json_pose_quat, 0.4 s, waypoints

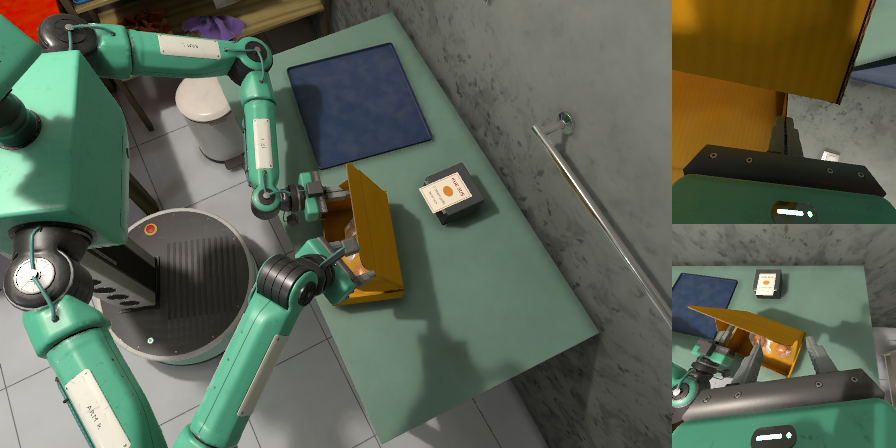R 600 -260 323, 58 31 -75, 50 -87 3, 64. L 631 -28 130, 99 7 -15, -8 100 -3, 1. Base. Camera 530 -508 1187, 5 35 -93, 99 -14 0
{"right": {"position": [0.600, -0.260, 0.323], "rotation": [0.076, -0.903, -0.247, -0.344], "gripper": 0.064}, "left": {"position": [0.631, -0.028, 0.130], "rotation": [0.651, -0.040, 0.758, 0.013], "gripper": 0.001}, "base": [0.000, 0.000, 0.000]}

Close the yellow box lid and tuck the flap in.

{"right": {"position": [0.635, -0.227, 0.335], "rotation": [0.111, -0.863, -0.385, -0.307], "gripper": 0.077}, "left": {"rotation": [0.652, -0.039, 0.757, 0.015], "gripper": 0.003}, "base": [0.000, 0.000, -0.001]}
